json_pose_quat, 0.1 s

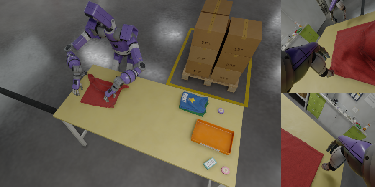R 639 -93 104, -1 0 -100, 99 13 -1, 48, tips 15 15 124, 21 78 125, 4 78 125, -13 79 122. L 605 213 104, -1 0 -100, -68 74 0, 48, tips 15 -15 124, 21 -78 125, 4 -78 125, -13 -79 122. Base. Camera 1356 882 1432, -54 -26 -80, -37 93 -5
{"right": {"position": [0.639, -0.093, 0.104], "rotation": [0.001, -0.659, -0.752, 0.004], "gripper": 0.048, "thumb": [0.015, 0.015, 0.124], "index": [0.021, 0.078, 0.125], "middle": [0.004, 0.078, 0.125], "ring": [-0.013, 0.079, 0.122]}, "left": {"position": [0.605, 0.213, 0.104], "rotation": [0.004, 0.363, -0.932, -0.001], "gripper": 0.048, "thumb": [0.015, -0.015, 0.124], "index": [0.021, -0.078, 0.125], "middle": [0.004, -0.078, 0.125], "ring": [-0.013, -0.079, 0.122]}, "base": [0.000, 0.000, 0.000]}

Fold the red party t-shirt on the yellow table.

{"right": {"position": [0.651, -0.088, 0.082], "rotation": [0.000, -0.659, -0.752, 0.001], "thumb": [0.015, 0.016, 0.124]}, "left": {"position": [0.617, 0.211, 0.082], "rotation": [-0.001, 0.301, -0.953, -0.001], "gripper": 0.047}}
